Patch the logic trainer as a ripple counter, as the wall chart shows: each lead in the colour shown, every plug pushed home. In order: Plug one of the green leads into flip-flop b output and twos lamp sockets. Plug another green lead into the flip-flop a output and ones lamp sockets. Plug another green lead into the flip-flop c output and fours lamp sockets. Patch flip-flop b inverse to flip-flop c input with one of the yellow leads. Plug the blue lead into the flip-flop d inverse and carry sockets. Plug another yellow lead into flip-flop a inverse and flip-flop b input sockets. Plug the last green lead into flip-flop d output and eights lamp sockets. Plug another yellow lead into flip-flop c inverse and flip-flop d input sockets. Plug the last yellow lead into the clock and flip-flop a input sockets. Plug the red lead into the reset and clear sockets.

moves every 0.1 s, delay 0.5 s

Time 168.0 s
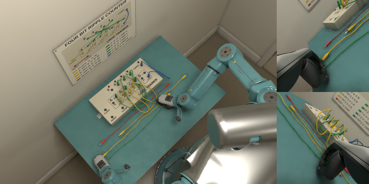C568 R535846372498600501415498553000t518537606i519556608m507543574e603762403 L457846293499600502570502429000t517463606i519445607m506456574e474756215

Rt501505498m500500497 Lt501496499m500500497
Rm500500497 Li500504499m500500497
Rm500500497 Lt501495498m500500497
Rm500500497 Li500505498m500500497
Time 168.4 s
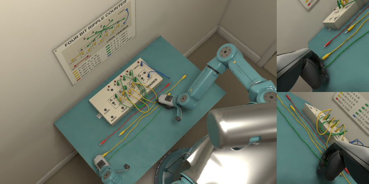C568 R534846372498600501415498553000t518538606i519554607m507543573e603762403 L457846293499600502570502428000t518463605i519446606m506456572e474756215

Lm500500497
Rm500500497 Lm500500497
hold
R500496501499501500500 L499495501501499499500
